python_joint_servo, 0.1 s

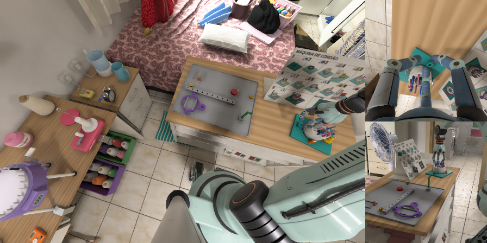R joints 38 31 97 7 47 -30, 401 -314 135, 0 1 -100, 98 -21 -1, 24, tips 0 -20 147, 17 10 147, -18 10 147. Torso joints 280. Base. Camera 26 225 704, 35 10 -93, 26 -96 0
arm.servo_j([0.655, 0.546, 1.692, 0.125, 0.812, -0.523])
arm.gripper.move(0.024)
arm.move_thumb(0.000, -0.020, 0.147)
arm.move_index(0.017, 0.010, 0.147)
arm.move_middle(-0.018, 0.010, 0.147)
torso.move(0.280)
base.move(0.000, 0.000, 0.000)

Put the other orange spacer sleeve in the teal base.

arm.servo_j([0.537, 0.511, 1.745, 0.124, 0.790, -0.441])
arm.move_index(0.018, 0.009, 0.147)
